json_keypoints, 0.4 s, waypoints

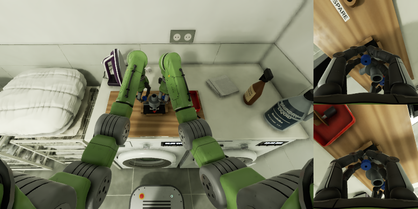R 591 -56 127, 1 0 -100, -84 54 -1, 3, tips 18 -12 144, 18 8 142, -18 19 146, -18 -19 146. L 605 86 128, 0 0 -100, 84 -54 0, 0, tips 18 10 143, 18 -6 142, -18 -18 146, -18 20 146. Base. Head 0 54. Camera 108 1 748, 58 0 -82, 0 -100 0
{"right": {"points": [590.0, -56.4, 246.6, 600.7, -62.7, 126.7, 581.0, -50.1, 126.5], "thumb": [18.4, -11.5, 143.6], "index": [18.4, 7.8, 142.4], "middle": [-18.4, 19.3, 146.2], "ring": [-18.4, -18.9, 146.0]}, "left": {"points": [605.2, 85.4, 247.6, 613.8, 80.2, 127.6, 596.7, 91.1, 127.6], "thumb": [18.4, 10.4, 143.3], "index": [18.4, -5.9, 141.8], "middle": [-18.4, -18.4, 145.6], "ring": [-18.4, 19.9, 146.2]}, "base": [0.0, 0.0, 0.000], "head": [-0.001, 0.950]}

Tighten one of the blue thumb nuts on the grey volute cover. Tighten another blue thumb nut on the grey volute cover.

{"right": {"points": [590.2, -55.6, 246.9, 609.5, -71.0, 126.9, 570.8, -40.6, 126.9], "thumb": [18.4, -22.5, 146.6], "index": [18.4, 22.8, 146.4], "middle": [-18.4, 24.8, 146.5], "ring": [-18.4, -23.9, 147.0]}, "left": {"points": [606.8, 83.3, 248.5, 624.1, 69.4, 128.4, 588.6, 97.6, 128.6], "thumb": [18.4, 22.7, 146.4], "index": [18.4, -22.7, 146.4], "middle": [-18.4, -22.0, 146.0], "ring": [-18.4, 22.5, 146.2]}, "base": [-0.1, 0.1, 0.000]}
